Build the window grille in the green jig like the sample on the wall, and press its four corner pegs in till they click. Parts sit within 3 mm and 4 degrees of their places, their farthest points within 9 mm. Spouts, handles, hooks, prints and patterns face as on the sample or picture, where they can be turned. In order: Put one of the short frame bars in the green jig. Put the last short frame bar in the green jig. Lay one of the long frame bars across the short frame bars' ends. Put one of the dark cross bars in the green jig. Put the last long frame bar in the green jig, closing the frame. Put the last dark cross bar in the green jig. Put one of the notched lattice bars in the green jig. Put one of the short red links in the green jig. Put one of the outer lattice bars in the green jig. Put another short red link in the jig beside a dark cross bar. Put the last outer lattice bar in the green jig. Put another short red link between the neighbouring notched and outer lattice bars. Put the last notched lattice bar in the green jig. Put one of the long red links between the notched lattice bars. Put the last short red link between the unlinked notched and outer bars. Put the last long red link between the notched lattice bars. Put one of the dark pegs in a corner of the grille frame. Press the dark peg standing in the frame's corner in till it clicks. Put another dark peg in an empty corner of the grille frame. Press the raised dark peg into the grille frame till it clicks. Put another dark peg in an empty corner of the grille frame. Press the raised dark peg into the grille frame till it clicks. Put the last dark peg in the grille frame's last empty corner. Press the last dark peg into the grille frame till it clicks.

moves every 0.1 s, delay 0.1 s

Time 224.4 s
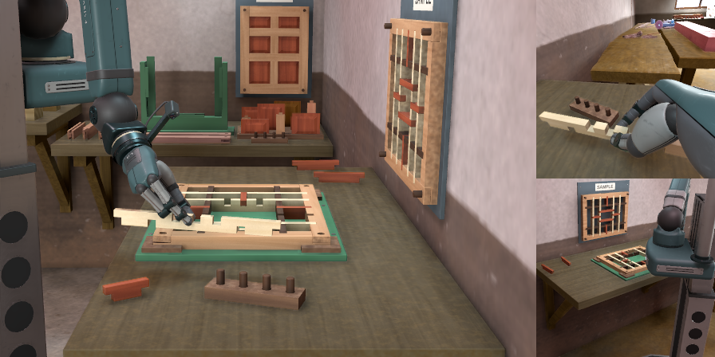C512 R468572534567573491487500401001t515534624i516557625m507544563e421451585

hold
hold
hold
hold
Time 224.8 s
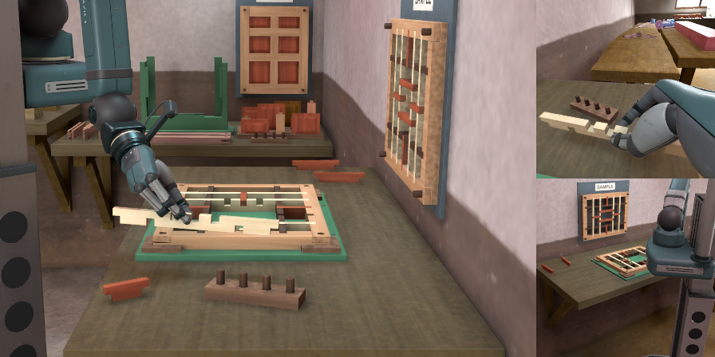C512 R468572535567573491488500401001t515534624i516557625m507544563e421450585

B509500505
B525500514
B541501524
R503500503 B550501531
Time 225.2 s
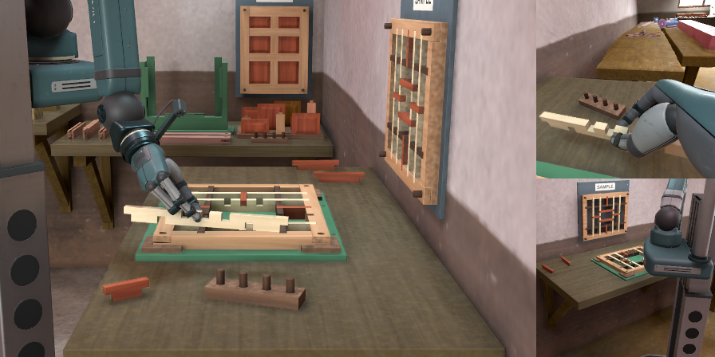C512 R474572542568573493490500401001t515534624i516557625m507544563e425450589

B552502532
B548501529
Rt502510497m500501500 B536501521
B519500510
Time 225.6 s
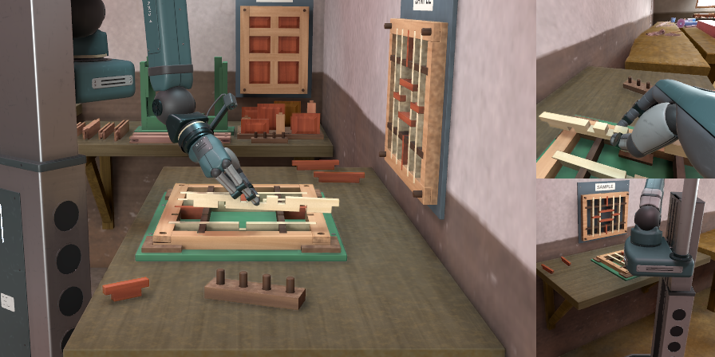C512 R495572568568573499499499400001t515534624i516557625m507544563e442451610

R498500498
hold
hold
hold
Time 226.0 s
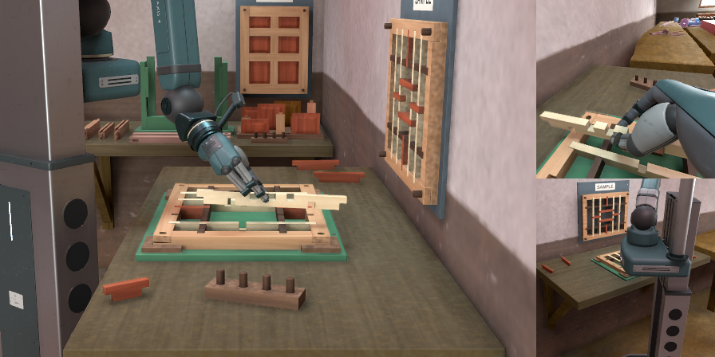C512 R497572570568573500500500400001t515535624i516557625m507545563e445451615

hold
hold
R495499505
R490499513501500500500
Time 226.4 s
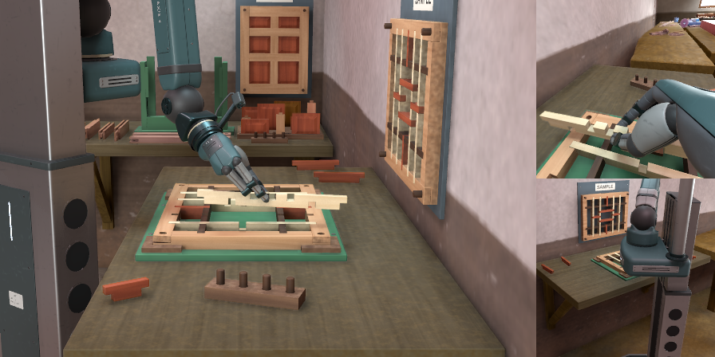C512 R497572571568573500500500400001t515535624i516557625m507545563e445451615

R482501521
R477503527502500501500
R476505529502500501500
R479507527502500501500
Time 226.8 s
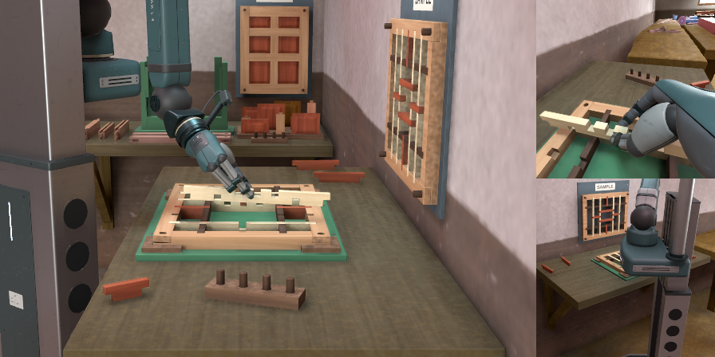C512 R489573580567574501499502400001t515535624i516557625m507545563e444449616

R485508519
R492507510501500500500
R497505504
hold
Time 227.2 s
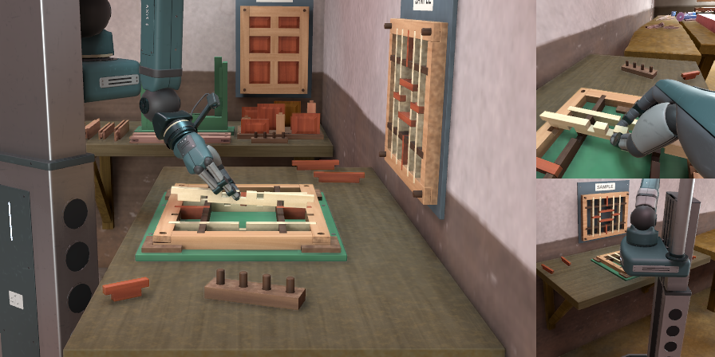C512 R483576586567574501499503400001t515535624i516557625m507545563e445450615

hold
hold
R501508500499499500500
R502515500498499500500
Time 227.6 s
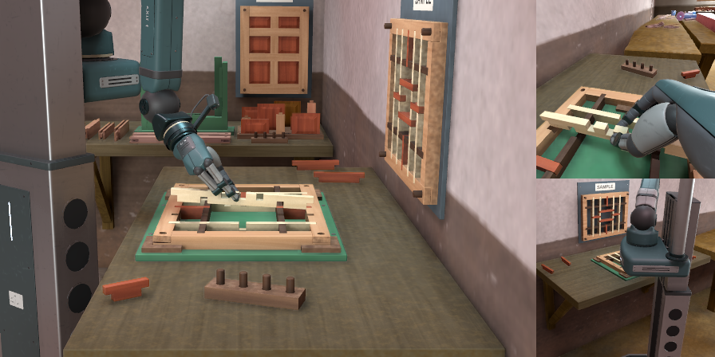C512 R483576587567574502499503400001t515535624i516557625m507545563e445450615

R502515500
R501510500
R500507501
R500505500
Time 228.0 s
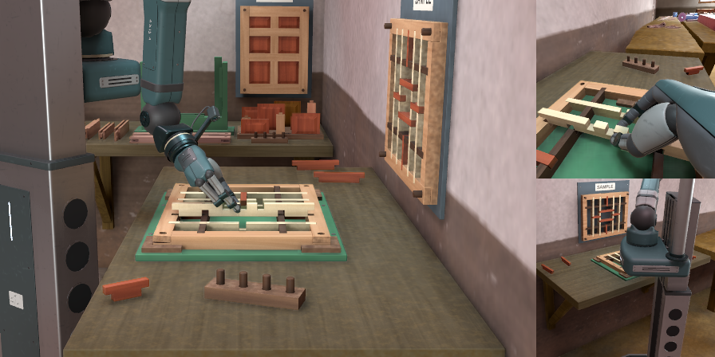C512 R484582587567574501500501400001t515535624i516557625m507545563e448456613

Rt503510497
R501500500
R501501500
R501504500
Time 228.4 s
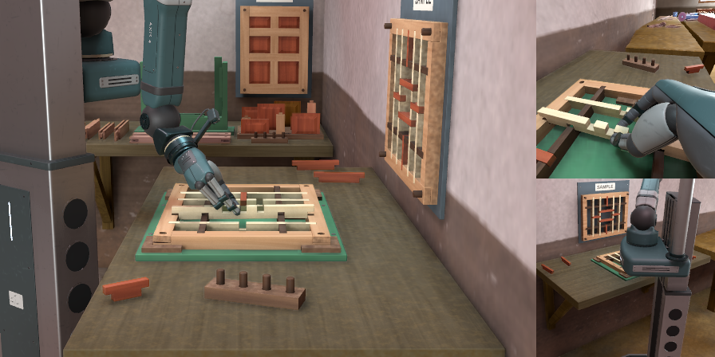C512 R484583587567574501500502400001t515535624i516557625m507545563e448458612

hold
hold
hold
R500502500t503511497i502489496
R500505500499500499500t503512497
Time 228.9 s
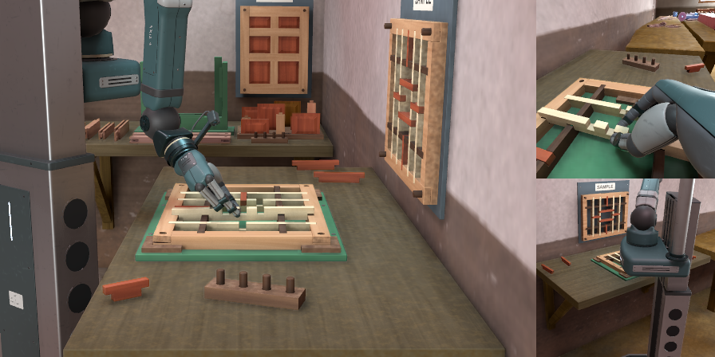C512 R484584587567574501500501400001t516535624i516557625m507545563e449459612

R500507500i502488496
R500509500t502512496
R500508500
R500507500
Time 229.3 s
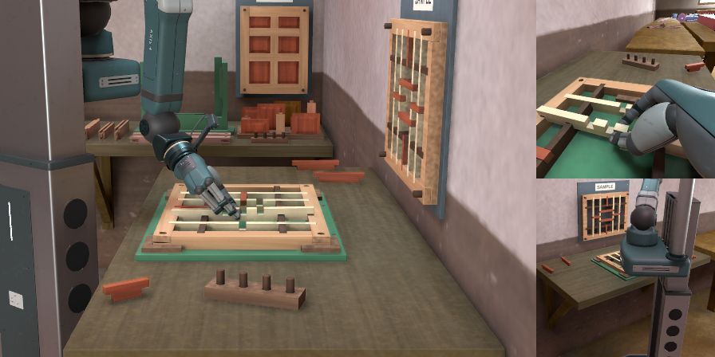C512 R484586587568573500500500400001t518535624i517556625m507545563e449461611

R500506500
R500506500
hold
hold
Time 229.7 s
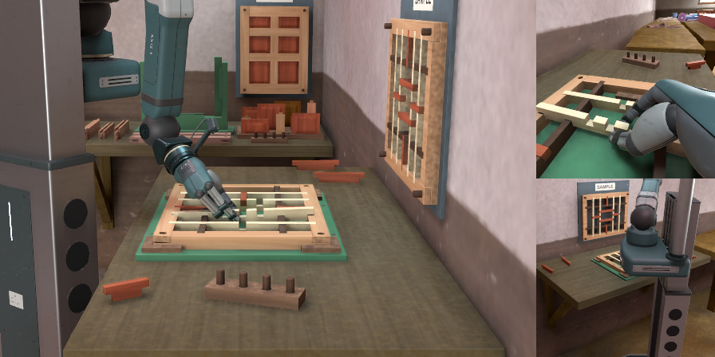C512 R484587587568573500500500400001t519535624i517557625m507545563e450463611

Rt498511496
hold
R502502500t499509498i501491497
R514498500501498500500t500503499i500497499
R526494500501496500500t501499500i500501500
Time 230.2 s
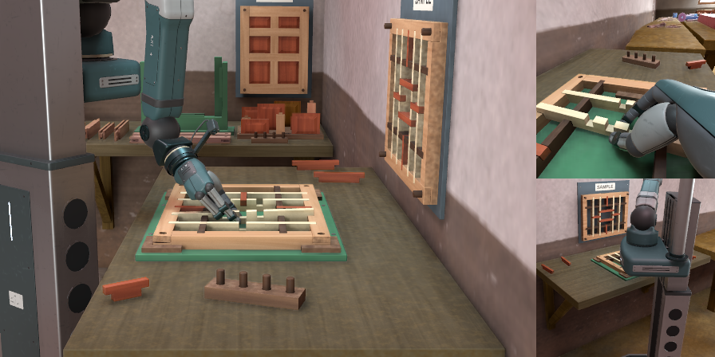C512 R484588587568573500500500400001t518535624i517556625m507545563e450463611

R522492500500496500500t502497500i500503500
R509493500t499502500i500498499m500498511
Rt498509498i501491497m500498510
Rt499515496i502485495m500499504
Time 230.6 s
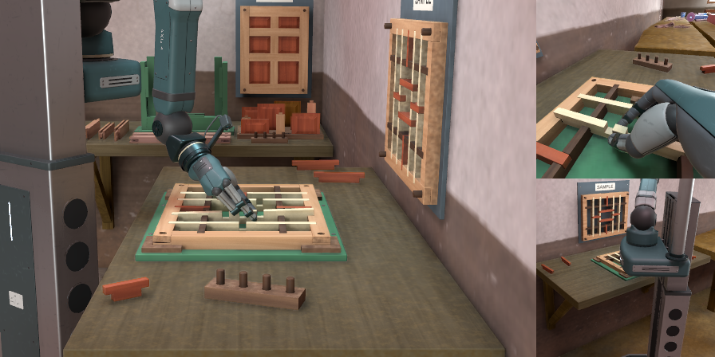C512 R491585587568574503504501400004t518532624i517559625m507544565e452460614

Rt500516495i502485495m500500497
Rt501515495m500500497
Rm500500497
R500501500m500500497
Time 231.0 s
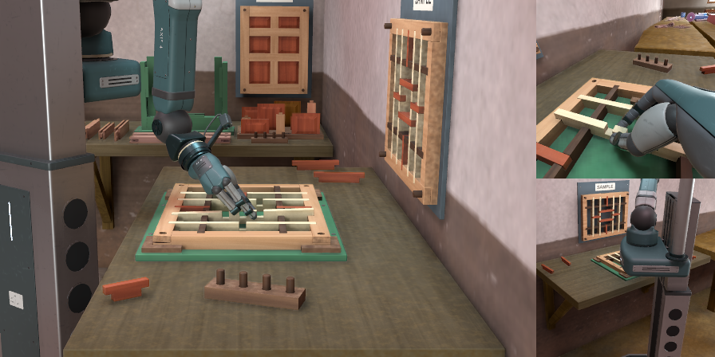C512 R491585587568574504504501400000t516535624i516556625m507543569e452460614

R500503501
R499505502m500500497
R499505503
R500505503
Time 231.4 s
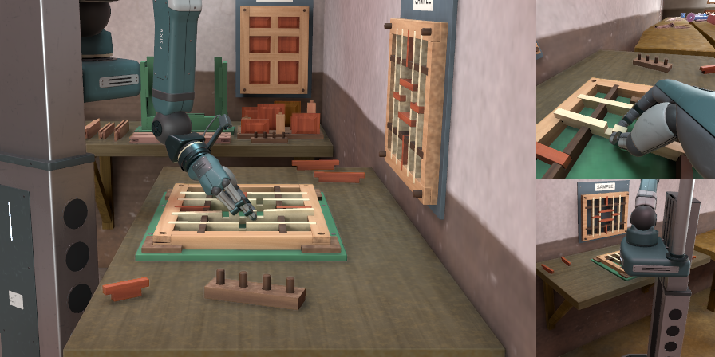C512 R491585587568573503504500400000t517535624i516556625m507543565e452461614

R500505500i503485494m500501498
R500505497
R500506498
R500506500
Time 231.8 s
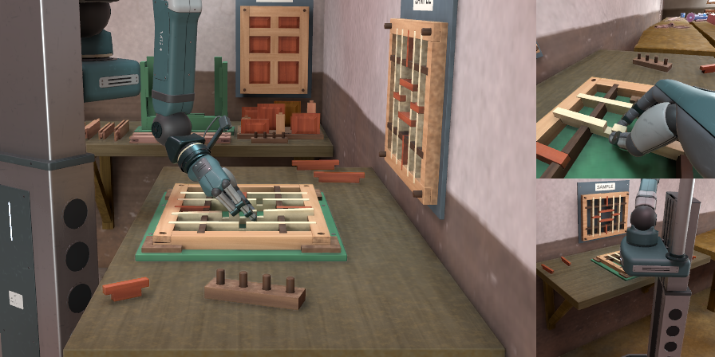C512 R491586587568573503504500400001t518534624i517556625m507544563e452461613

R500507501
R500508501
hold
hold
